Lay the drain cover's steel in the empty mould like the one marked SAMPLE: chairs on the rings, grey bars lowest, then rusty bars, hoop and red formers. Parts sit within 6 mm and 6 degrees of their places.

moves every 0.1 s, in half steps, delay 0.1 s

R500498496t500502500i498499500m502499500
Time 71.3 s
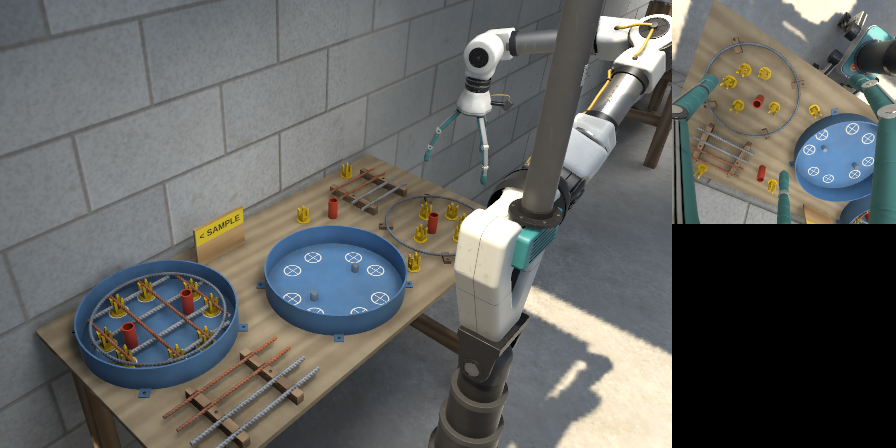C535 R587698603500600500436500423175t500404700i583548700m417548700e667605569

Rt500509500i492495501m508495501
Rt500526505i476486506m524486506
Rt500530506i470483507m530483507
Rt500530504i470483505m530483505
Rt500520500i470483501m530483501
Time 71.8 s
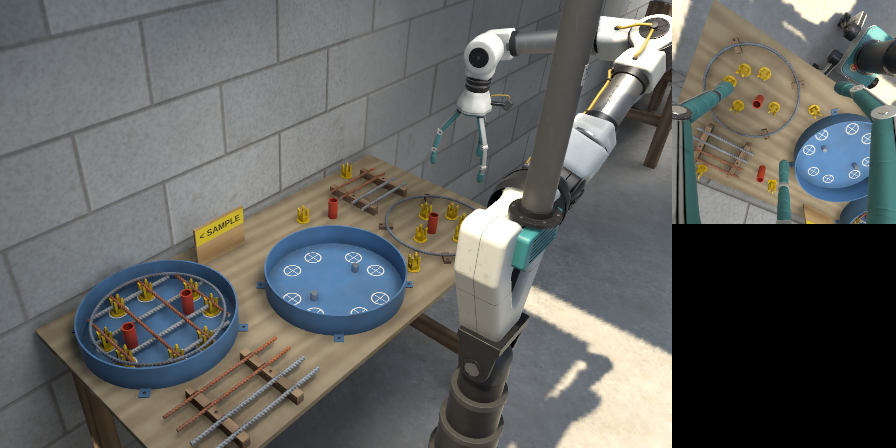C535 R587698603500600500436500423130t500428704i562536705m438536705e667605569

Rt500513498i471483499m529483499
Rt500512497i476486497m524486497
Rt500512496i482490495m518490495
Rt500511496i489494495m511493495
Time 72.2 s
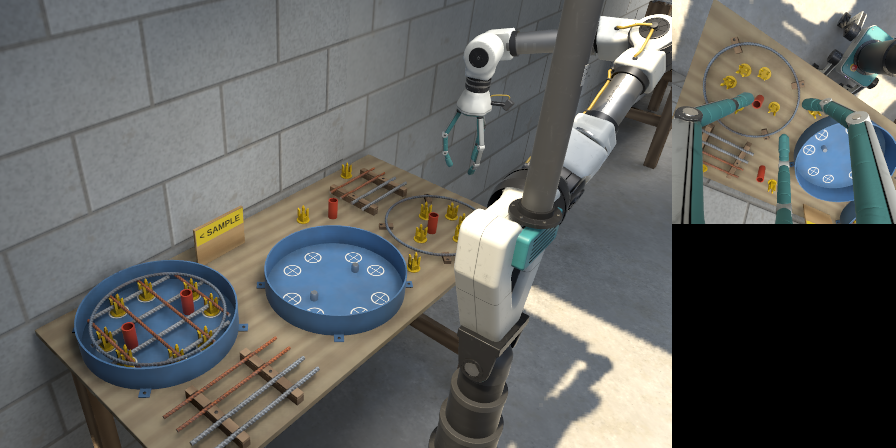C535 R587698603500600500436500423059t500451703i526515705m474515705e667605569

Ri493496496m507496496
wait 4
R498496496
R499494494
hold
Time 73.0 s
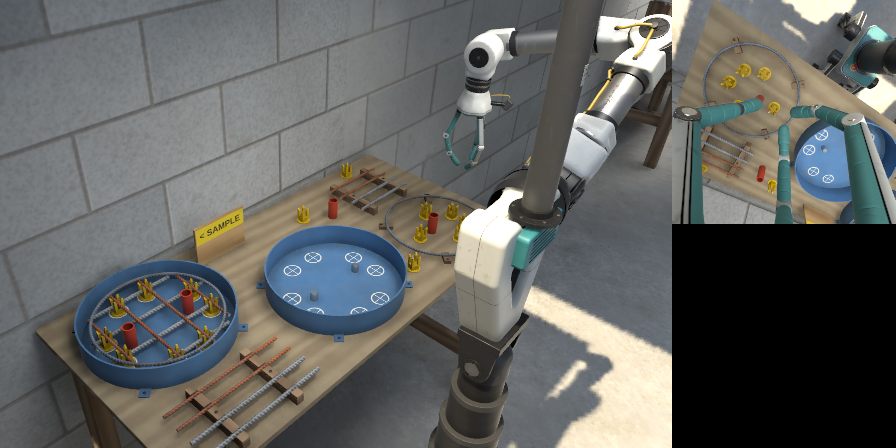C535 R587698603500600500436500423033t500462699i514508700m486508700e667605569

hold
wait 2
R500498498
R504498498500498500500
R512500503502494500500
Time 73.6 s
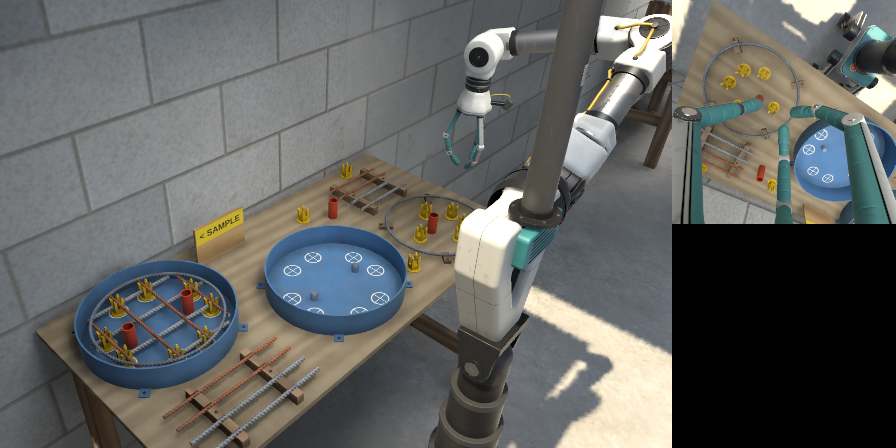C535 R587697603500600500436500423033t500462699i514508700m486508700e667605569

R520504506502488502500
R527508508502482502500
R533510511500476502500e538542497
R537514513500472502500e542550498
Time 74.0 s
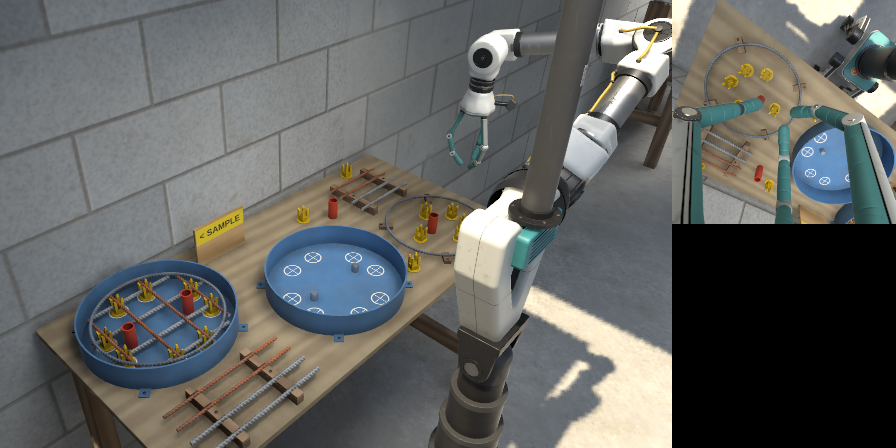C535 R589698604499600501440500420033t500462699i514508700m486508700e670608568

R541520516502466502500e544558498
R541528514502462502500e545562496
R541532512502456502500e544568498
R537538511500452502500e540574501
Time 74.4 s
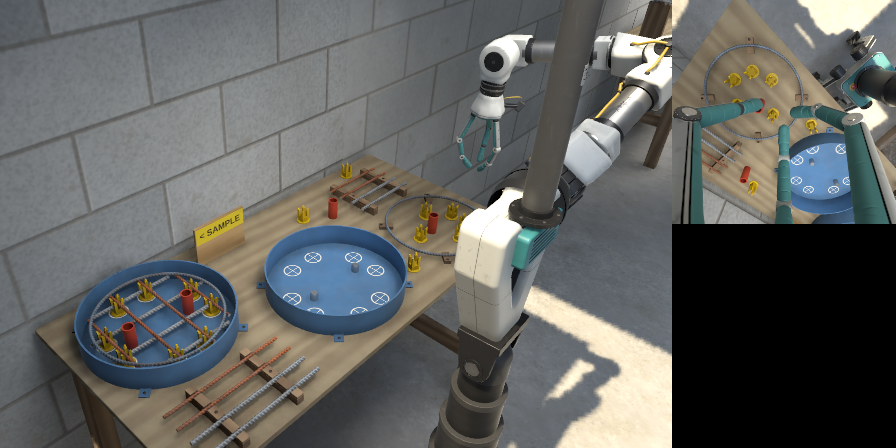C535 R597703607497600500460499408033t500462699i514508700m486508700e679620567

R531542511500446502500e536578505
R525546508500444502500e529580509
R518548506502440502500e523580510
R510548505502438500500e515580517
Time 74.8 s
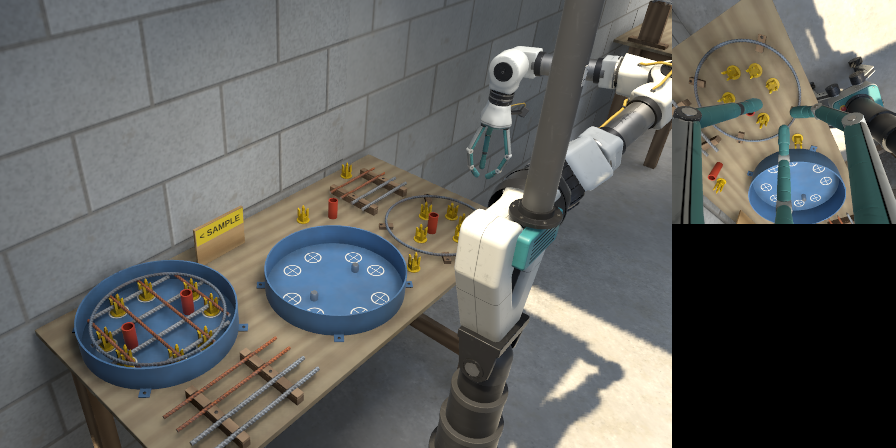C535 R603711610495600499492498400033t500462699i514508700m486508700e685634569

R502548504502436500500e508574519
R495544506502438498500e500570524
R492540505502440498500e496564524
R488536505502442498500e490556525
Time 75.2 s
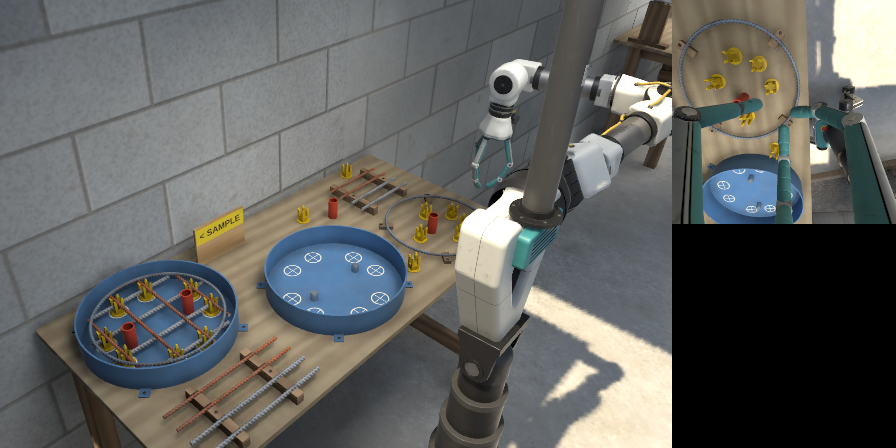C535 R603719611496600498526499403033t500462699i514508700m486508700e686643571

R485530507504444498500e490546521
R485526507504450496500e488538521
R486520505504456496500e488532519
R488516503502462496500e488526517
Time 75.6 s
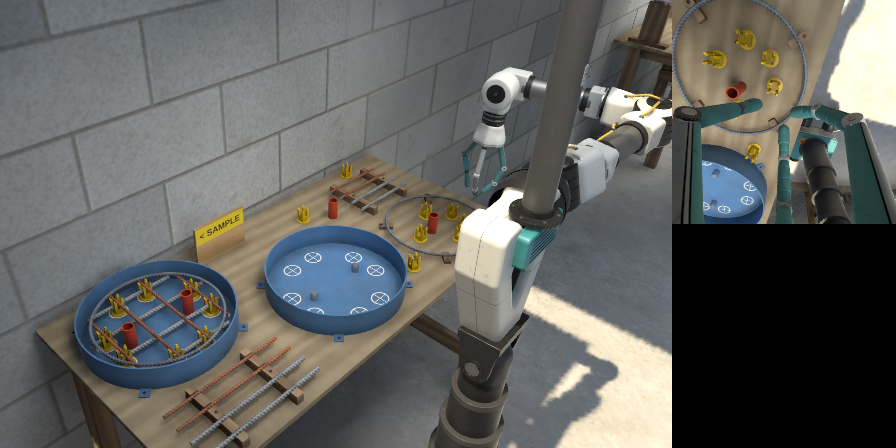C535 R601725612497600498557500418033t500462699i514508700m486508700e684653576

R490510503502470496500e491520513
R492506501502478498500e491512509
R494502499502486498500e498508504
hold
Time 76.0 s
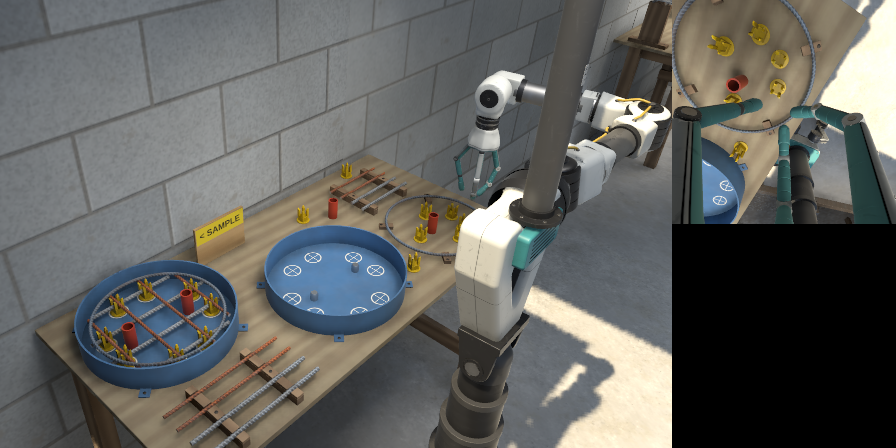C535 R599728614500600499572500431033t500462699i514508700m486508700e681657579

hold
hold
R500522496
R500548498
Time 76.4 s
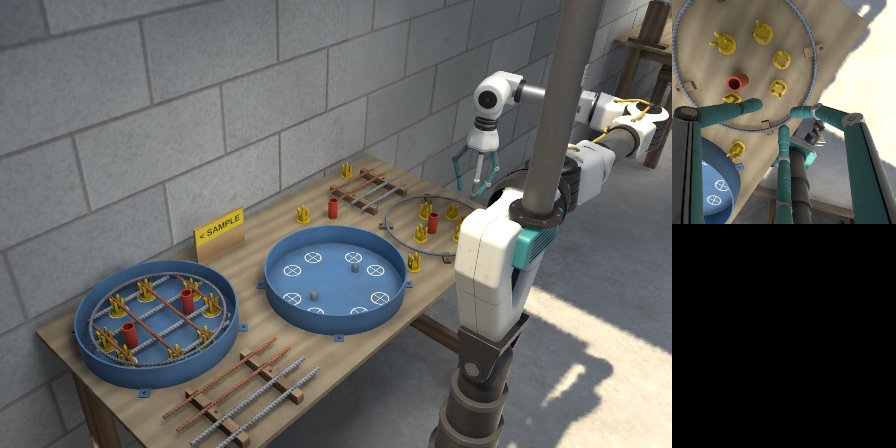C535 R599728614500600500574500433033t500462699i514508700m486508700e681657580

R502584498
R500602498
R500602496
R500586496502502502500
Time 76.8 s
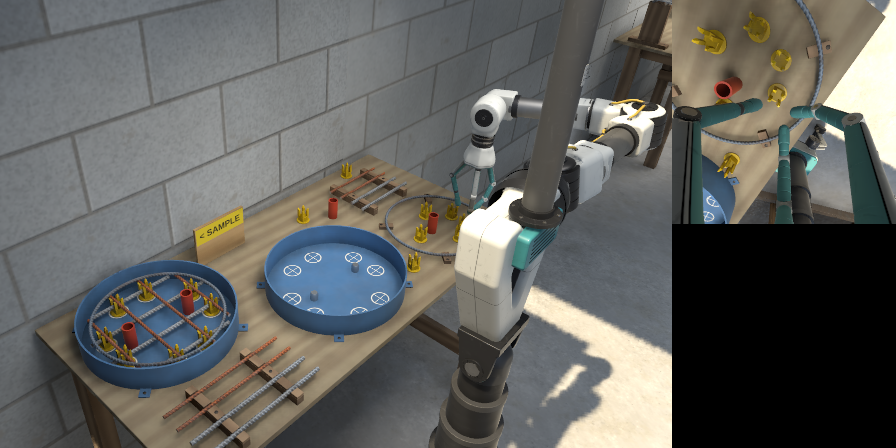C535 R599743614501600500574499433033t500462699i514508700m486508700e680657580

R500554496
R500524496
hold
hold
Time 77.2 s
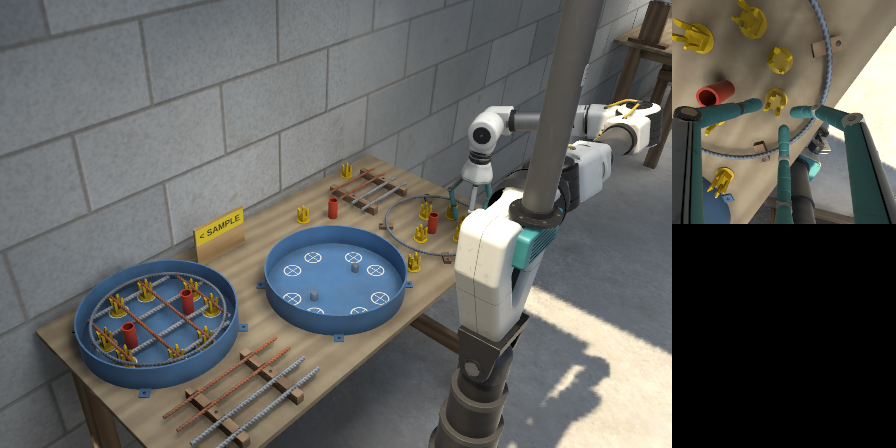C535 R599752614500600500574500432033t500462699i514508700m486508700e679657581

hold
R500526498500498500500
R500554500
R502570500498498500500
R500562498
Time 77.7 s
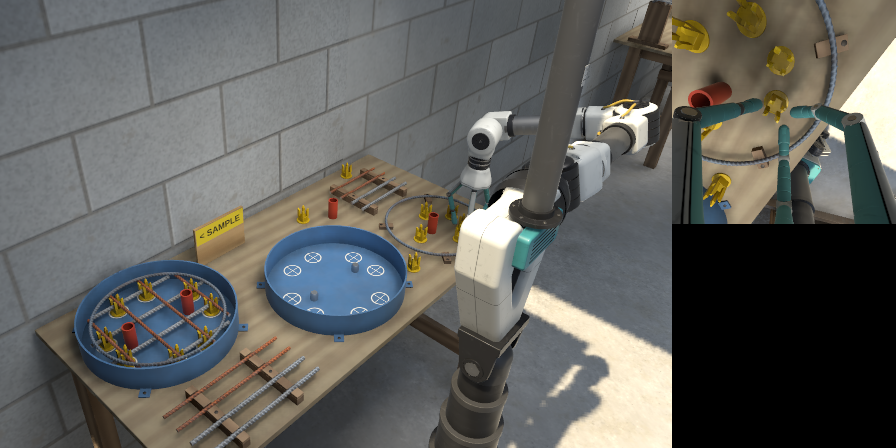C535 R599758614500600500574500433033t500462699i514508700m486508700e678658582

R500538498500498500500
R500518496
hold
hold
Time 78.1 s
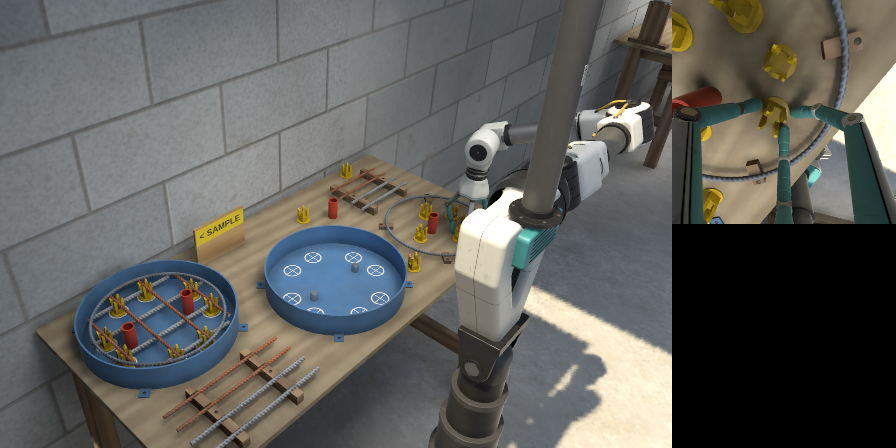C535 R599765614500600500575500434033t500462699i514508700m486508700e676659584

hold
Rt500508501i494496500m506496500
hold
Rt500508500i495497500m505497500
Rt500507500
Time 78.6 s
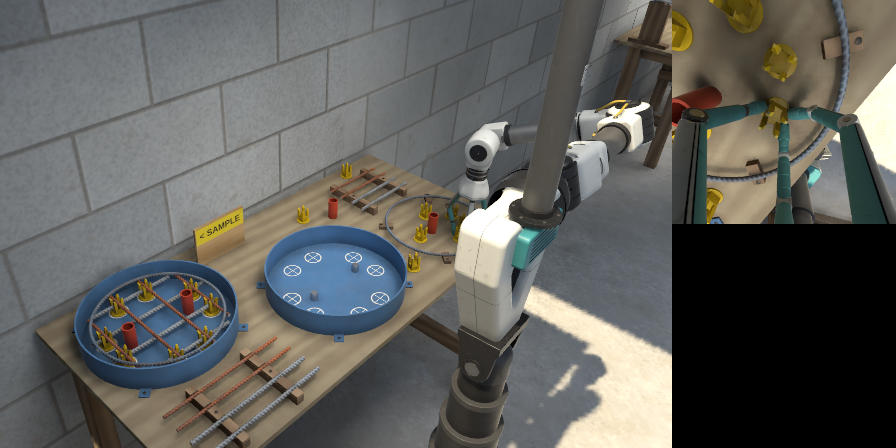C535 R599765614500600500575500434020t500469700i508505700m492505700e676659584

Rt500510499
Rt500511498i498499499m502499499
Rt500513497i498497499m503497499
Rt500512497i497494498m503494498
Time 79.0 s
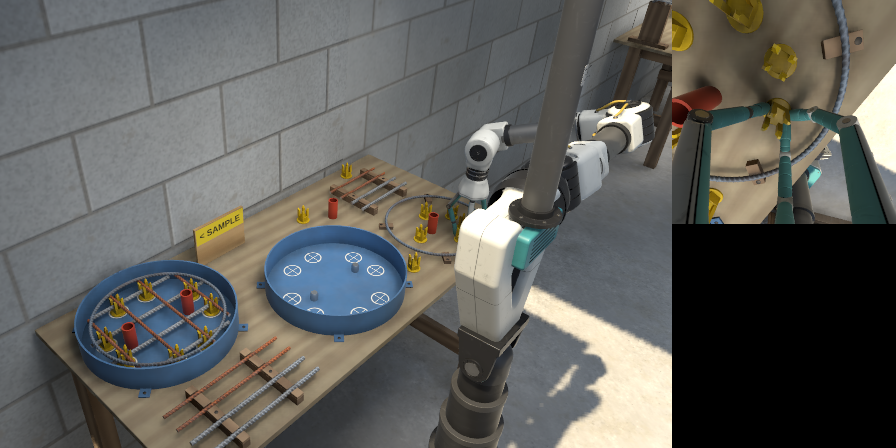C535 R599765614500600500575500434019t500474700i508507700m492507700e676659584

Rt500512497i497491498m503491498
Ri496488497m504488497
Ri495487496m504487496
hold
hold
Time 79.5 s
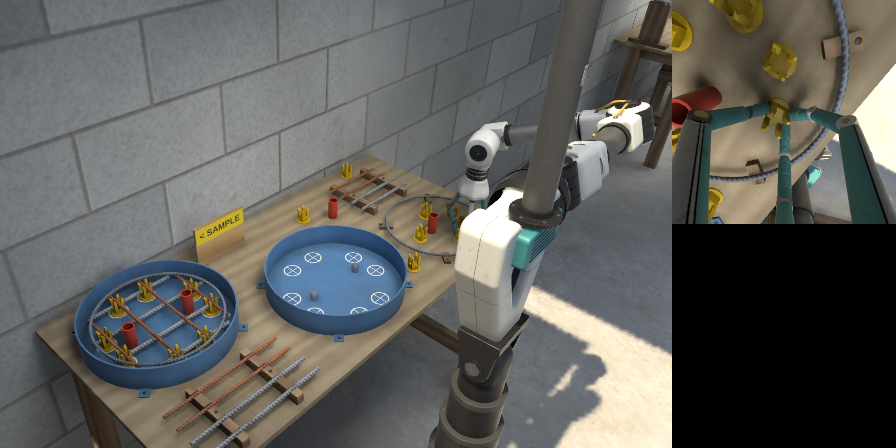C535 R599765614500600500575500434017t500473700i508505699m492505699e676659584

R498470496
R492442495e515498487
R475410490e511502491
R455396482
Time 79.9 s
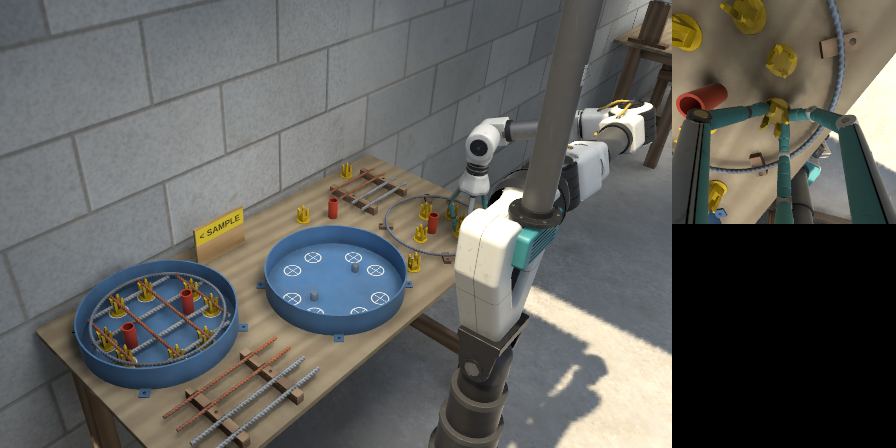C535 R599760614500600500575500434017t500473700i508505699m492504699e677658584

R428400474
R407416466
R389438460
R379456457
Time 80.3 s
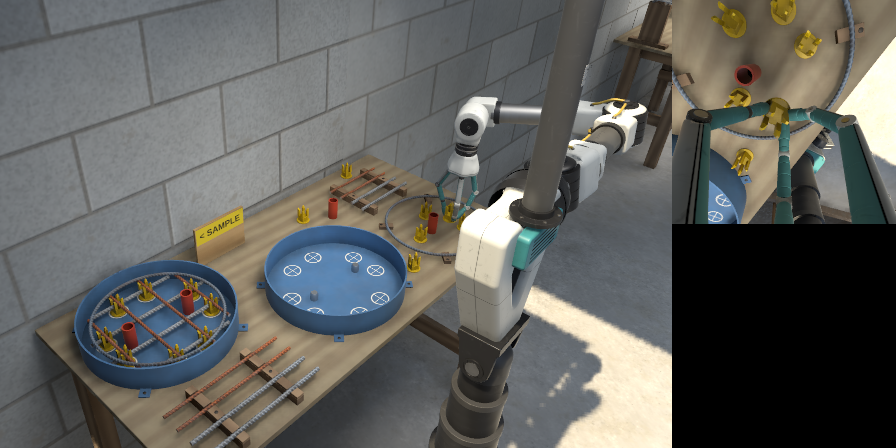C535 R583742609500600500575500434017t500473700i508505699m492504699e670660590

R375472457
R373484455
R373492455
R371498455e379516552
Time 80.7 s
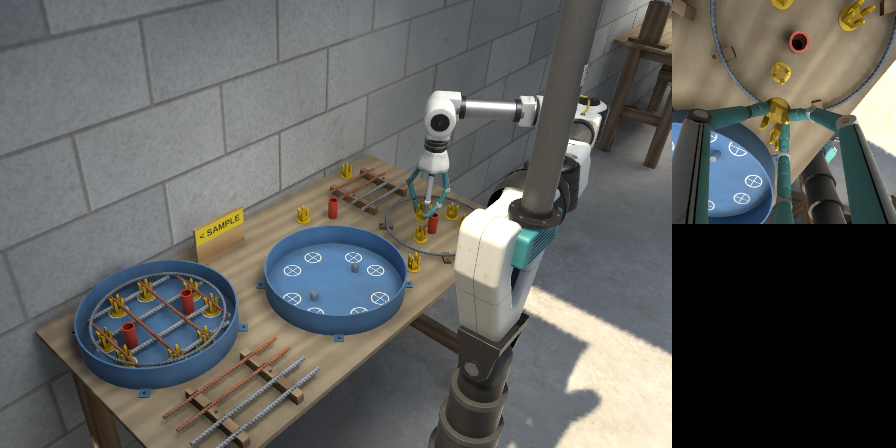C535 R561739601500600500575500434017t500473700i508505699m492504699e649665603

R371506455e372512545
R373514455e373516535
R377528455e373526525
R383538458e380528516
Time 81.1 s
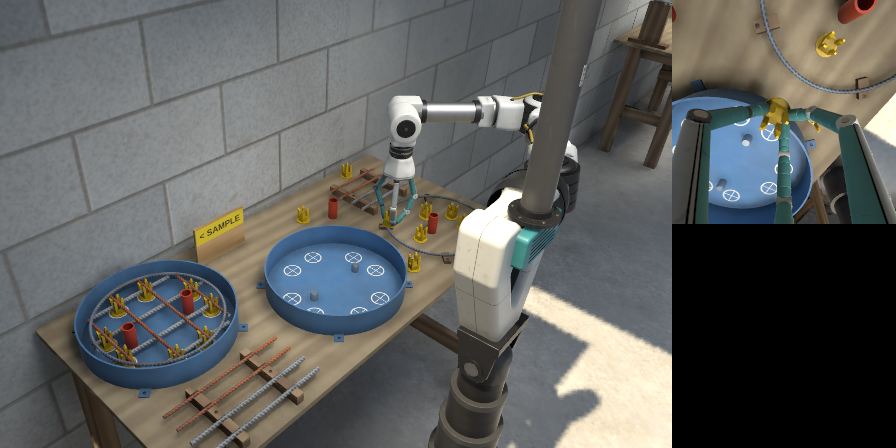C535 R541741595500600500575499434017t500473700i508505699m492504699e631667609

R397562463
R414578469
R442586479
R467582485
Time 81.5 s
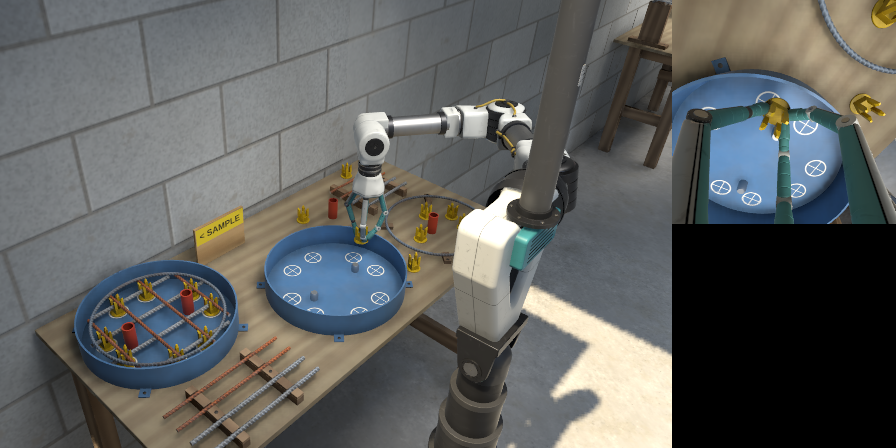C535 R522754588501600499575499434017t500473700i507505699m492504699e607674610

R487564493
R496546496
R500524498
hold
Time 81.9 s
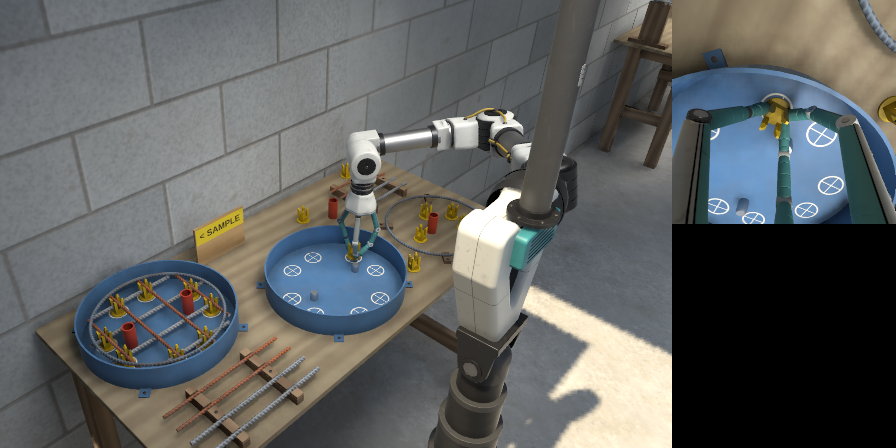C535 R520764588500600500575500434017t500473700i507505699m492504699e605679610

hold
hold
Rt500492500i506503500m495503500
Ri505503499m494503500
Rt500491500m495503500
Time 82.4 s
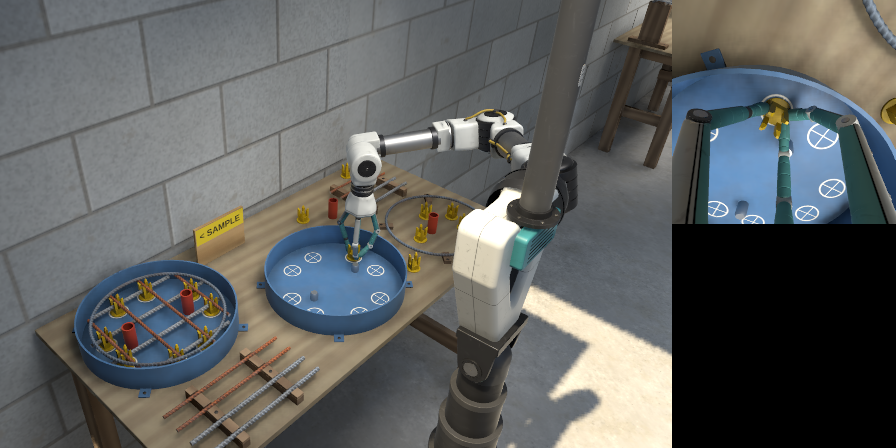C535 R520764588500600500575500434018t500471700i508505699m492504699e605679610

Rt500491500i505503500m496503500
Rt500495500i502501501m499501500
Rt500499500
hold
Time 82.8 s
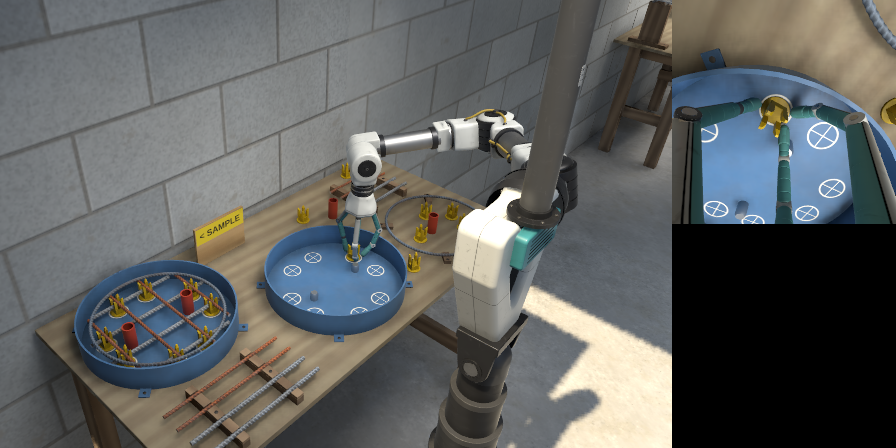C535 R520764588500600500575500434036t500460700i514508699m486508699e605679610

Ri499499500
Rt500501499
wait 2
R500474496
R502448498
R511418509500496500500
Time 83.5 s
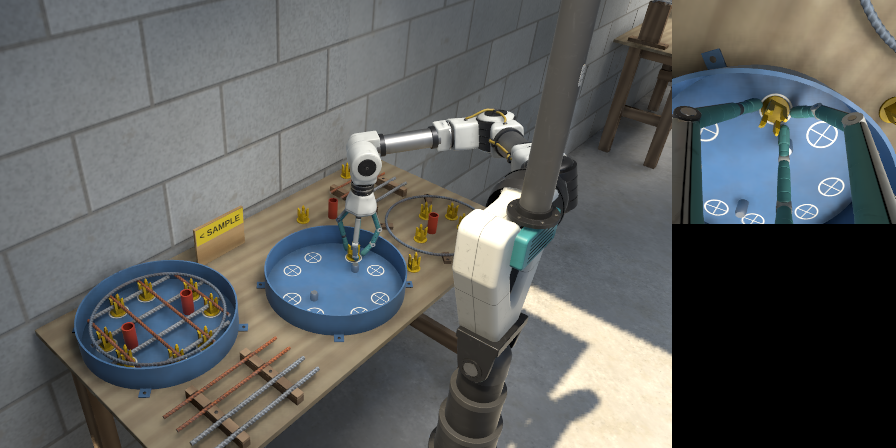C535 R520762588500600500575500434033t500462699i514507699m486508699e605678610

R526404524500486500500
R546412546500470500500
R565428564500454500500e580456501
R580450575500442498500e591466496
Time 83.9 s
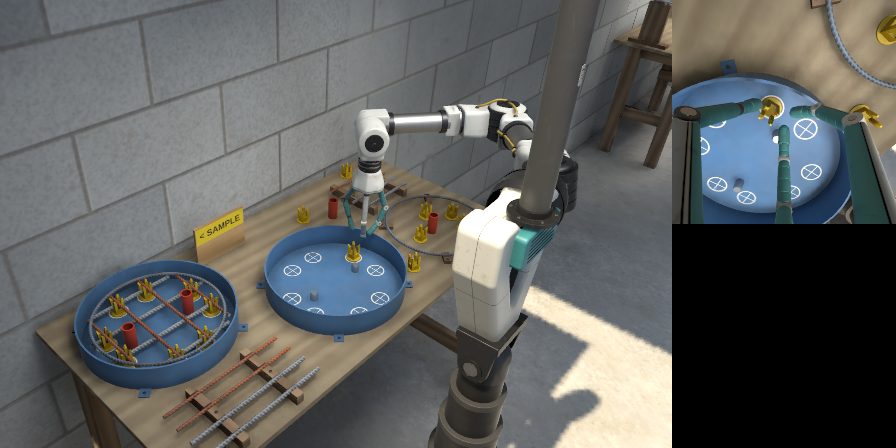C535 R525748593500600500582500442033t500462699i513507699m486508699e611672611

R583466581500434500500e593474490
R585480584500430500500
R585486586502430500500
R585492586502430500500
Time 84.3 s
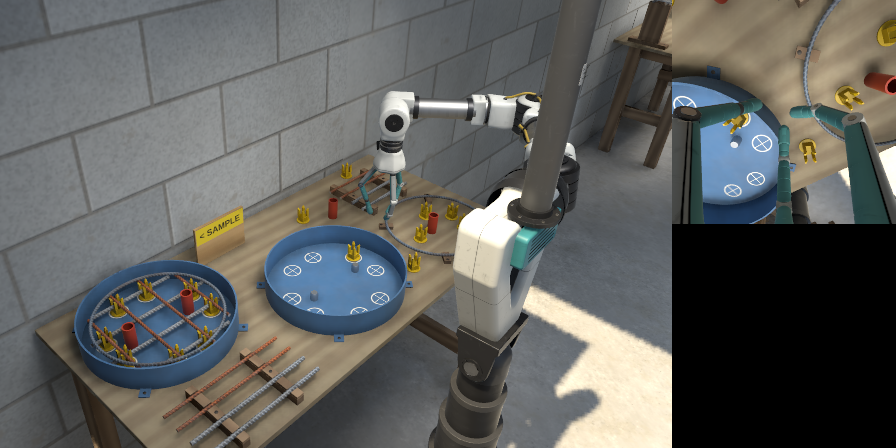C535 R540742608500600499598500479033t500462699i513507699m486508699e627667609

R585496586502430500500
R587500586500428498500
R587500586500428498500
R585504586502428500500
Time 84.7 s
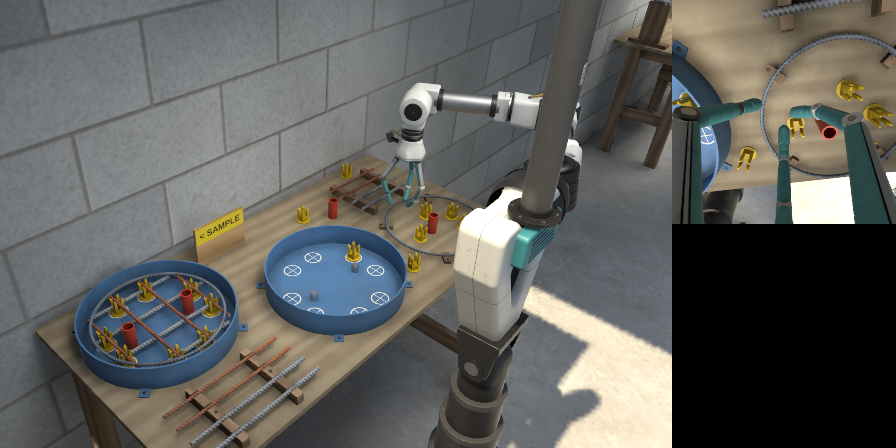C535 R555742624500600499598500521033t500462699i513507699m486508699e641665606

R585510586502432500500
R585520584502438500500
R579530579502450500500
R561544561502466500500
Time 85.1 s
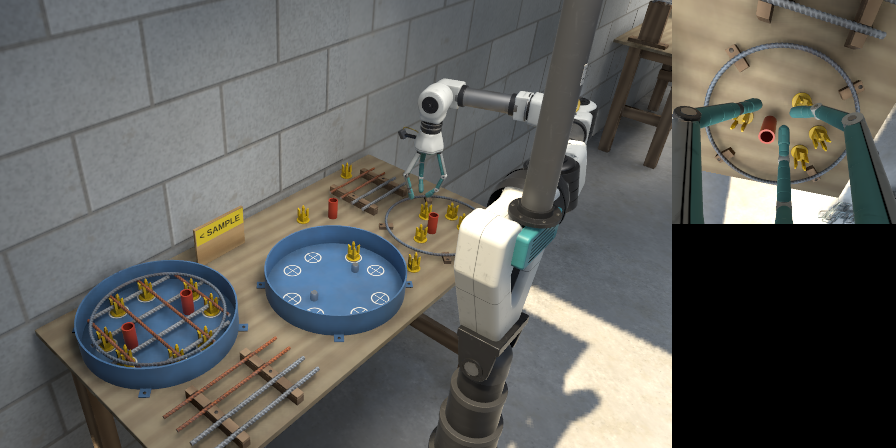C535 R572745642500600500580500561033t500462699i514507699m486508699e651665602

R543550540500480500500
R521538518
hold
R500502498502500500500
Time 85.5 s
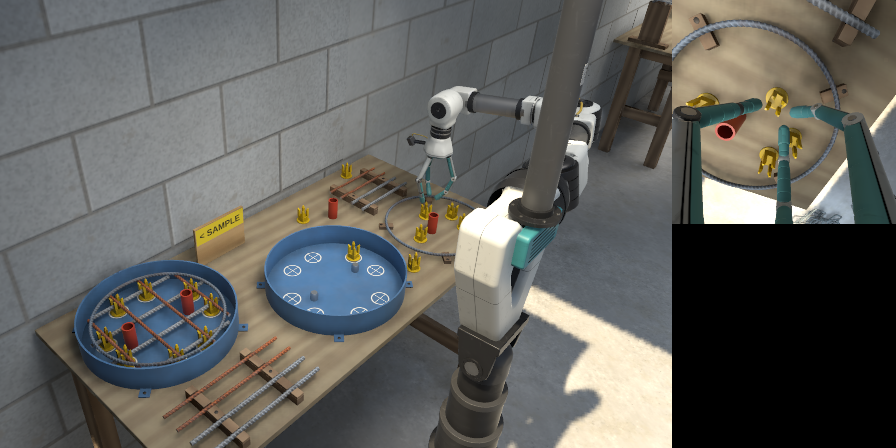C535 R577753647500600499574501567033t500462699i513507699m486508699e653666601

hold
hold
R498526496
R498554496500502500500
